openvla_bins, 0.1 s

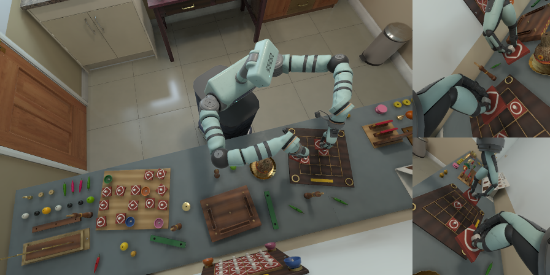R 446 84 956, 7 34 94, 98 16 -13, 5, tips 13 32 105, 21 51 106, 5 47 105. L 579 27 969, 6 35 94, 1 -94 35, 5, tips 13 -31 104, 20 -50 105, 6 -47 105. Base. Camera 1182, -7 -35 -94

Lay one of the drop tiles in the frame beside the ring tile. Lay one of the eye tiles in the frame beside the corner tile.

132 130 130 128 132 134 0 128 128 128 128 128 128 128 128 128 130 127 131 128 128 128 0 128 128 128 128 128 128 128 128 128 128 128 128
